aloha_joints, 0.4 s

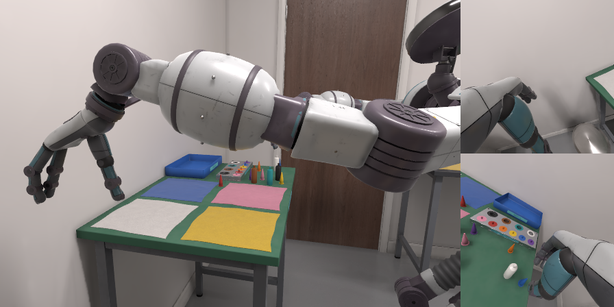R joints 81 83 -46 117 63 -68 45, 670 -479 121, 0 1 -100, 99 -16 0, 40, tips 22 26 154, 30 87 155, 6 87 155. L joints 118 51 -65 52 -113 70 -170, 954 610 216, 0 0 -100, -98 -20 0, 119, tips 21 13 152, 30 -130 154, 6 -130 154. Torso joints 373. Base. Camera 535 1078 413, 25 -95 -21, -97 -25 0
[2.053, 0.889, -1.126, 0.914, -1.966, 1.215, -2.961, 1.00, 0.021, 0.013, 0.152, 0.030, -0.130, 0.154, 0.006, -0.130, 0.154, 1.419, 1.456, -0.797, 2.044, 1.101, -1.190, 0.788, 0.34, 0.022, 0.026, 0.154, 0.030, 0.087, 0.155, 0.006, 0.087, 0.155, 0.373, 0.000, 0.000, 0.000]

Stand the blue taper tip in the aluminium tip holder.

[2.053, 0.889, -1.126, 0.914, -1.966, 1.215, -2.961, 1.00, 0.021, 0.013, 0.152, 0.030, -0.130, 0.154, 0.006, -0.130, 0.154, 1.402, 1.457, -0.804, 2.044, 1.087, -1.171, 0.796, 0.28, 0.022, 0.032, 0.153, 0.030, 0.084, 0.155, 0.006, 0.084, 0.154, 0.373, 0.000, 0.000, 0.000]
